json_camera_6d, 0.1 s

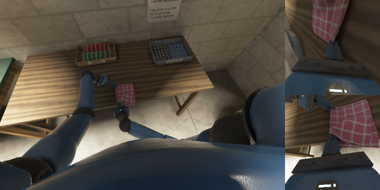R -172 70 810, -35 -44 83, 94 -19 30, 3. L -218 -79 895, 68 23 70, -71 46 54, 4. Base. Camera 770, 0 -48 -88
{"right": {"position": [-0.172, 0.070, 0.810], "rotation": [-0.030, -0.877, -0.480, 0.935, -0.194, 0.296], "gripper": 0.003}, "left": {"position": [-0.218, -0.079, 0.895], "rotation": [0.193, 0.860, -0.472, -0.708, 0.455, 0.540], "gripper": 0.004}, "base": [0.000, 0.000, 0.000]}

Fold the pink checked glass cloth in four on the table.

{"right": {"position": [-0.175, 0.078, 0.811], "rotation": [-0.047, -0.863, -0.503, 0.931, -0.220, 0.291], "gripper": 0.003}, "left": {"position": [-0.219, -0.075, 0.894], "rotation": [0.194, 0.860, -0.472, -0.707, 0.456, 0.541], "gripper": 0.001}, "base": [0.000, 0.000, 0.000]}
